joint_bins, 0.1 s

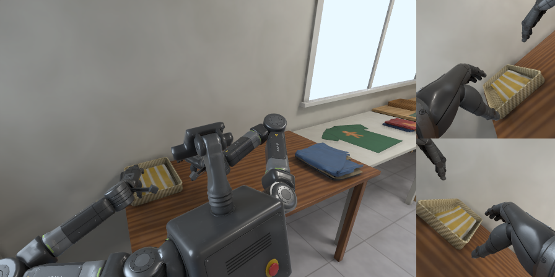R joints 140 42 -108 144 36 -80 104, 485 -86 177, 58 10 -81, 80 14 59, 90, tips 15 -5 125, 21 100 126, 4 99 125, -12 100 122, -28 100 105. L joints 101 62 -70 139 40 -60 64, 506 118 177, 53 -25 -81, -73 35 -58, 90, tips 15 6 125, 21 -99 126, 4 -99 126, -13 -100 122, -28 -100 105. Torso joints 129. Base. Camera -273 256 701, 77 -48 -41, -54 -84 -5

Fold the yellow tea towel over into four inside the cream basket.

done
